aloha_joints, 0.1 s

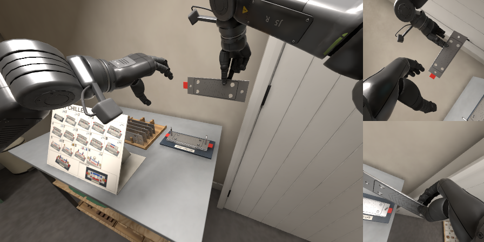R joints 142 12 -101 52 -95 100 -113, 643 -149 373, 0 0 -100, 81 -58 0, 0, tips 15 40 123, 24 52 125, 7 53 125, -10 43 56, -22 42 51. L joints 108 45 -56 117 57 -58 27, 555 70 372, 70 -25 -67, -43 61 -67, 84, tips 15 3 124, 21 -96 126, 4 -96 125, -13 -97 122, -28 -97 106. Torso joints 141. Base. Head 1 18. Camera 208 -2 476, 85 1 -53, 1 -100 0
[1.886, 0.786, -0.971, 2.047, 0.992, -1.013, 0.477, 0.87, 0.015, 0.003, 0.124, 0.021, -0.096, 0.126, 0.004, -0.096, 0.125, -0.013, -0.097, 0.122, -0.028, -0.097, 0.106, 2.485, 0.208, -1.756, 0.900, -1.656, 1.752, -1.965, 0.00, 0.015, 0.040, 0.123, 0.024, 0.052, 0.125, 0.007, 0.053, 0.125, -0.010, 0.043, 0.056, -0.022, 0.042, 0.051, 0.141, 0.000, 0.000, 0.000, 0.010, 0.319]

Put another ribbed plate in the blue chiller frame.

[1.882, 0.787, -0.972, 2.043, 0.993, -1.007, 0.473, 0.87, 0.015, 0.003, 0.124, 0.021, -0.096, 0.126, 0.004, -0.096, 0.125, -0.013, -0.096, 0.122, -0.028, -0.097, 0.106, 2.482, 0.201, -1.757, 0.889, -1.657, 1.750, -1.969, 0.00, 0.020, 0.080, 0.099, 0.017, 0.029, 0.112, 0.005, 0.033, 0.112, -0.011, 0.043, 0.056, -0.021, 0.041, 0.051, 0.141, -0.004, -0.009, -0.044, 0.011, 0.320]
